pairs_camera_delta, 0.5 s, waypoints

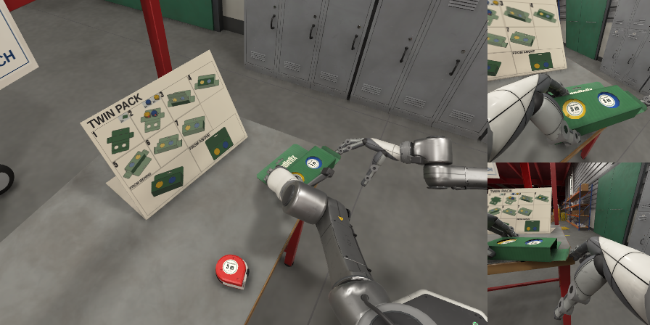R 334 14 1027, -64 63 44, -54 -77 33, 104, tips 9 -10 133, 24 113 135, 7 113 135, -12 113 131. L 141 60 940, 40 23 89, 71 53 -46, 72, tips 11 -7 134, 25 -95 136, 7 -95 135, -11 -95 131. Base. Camera 1618, 0 -66 -75

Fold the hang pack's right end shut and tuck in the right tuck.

R: position x=-20 y=-2 z=-25 rotation rx=-10.6 ry=-9.2 rz=+14.1 grip=-1 thumb thumb_x=+0 thumb_y=+0 thumb_z=+0 index index_x=+0 index_y=+0 index_z=+0 middle middle_x=+2 middle_y=+0 middle_z=+0 ring ring_x=+0 ring_y=+0 ring_z=+0 | L: position x=+0 y=+1 z=+2 rotation rx=+0.0 ry=+0.1 rz=+0.0 grip=-15 thumb thumb_x=+2 thumb_y=-37 thumb_z=-6 index index_x=-1 index_y=+20 index_z=-1 middle middle_x=+0 middle_y=+12 middle_z=-2 ring ring_x=+0 ring_y=+4 ring_z=+0 | base forward=+0 left=+0 turn_left=+0.0
